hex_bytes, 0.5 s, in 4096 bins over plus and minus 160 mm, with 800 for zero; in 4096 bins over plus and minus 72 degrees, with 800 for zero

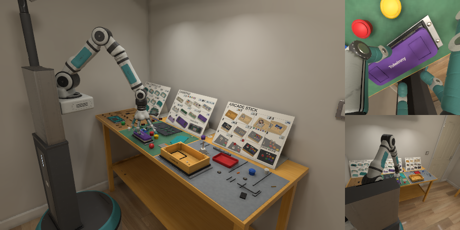R -200 543 1299, -1 100 0, -78 0 -62, 66, tips 0 -41 147, 111 -36 131, 24 34 146, -24 33 146, -111 -36 130. Base. Camera 1465, 0 31 95, 100 -1 0

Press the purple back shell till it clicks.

79E7FC833808811800D2D8008DC80180080080077C75480287E74C802800800800800800800
